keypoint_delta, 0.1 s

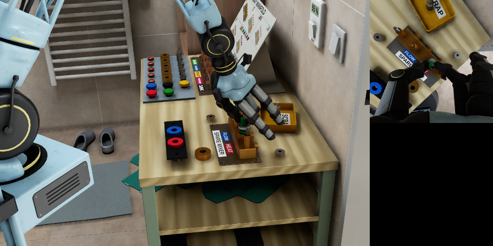R 124 624 1169, 26 94 23, 74 -4 -67, 8, tips 0 -16 175, 30 98 175, 0 16 177, -30 108 170. Camera 724, -3 47 88, 100 6 0

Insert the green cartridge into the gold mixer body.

R500512500506500495494501506t500530483i500500500m500452468r500500500
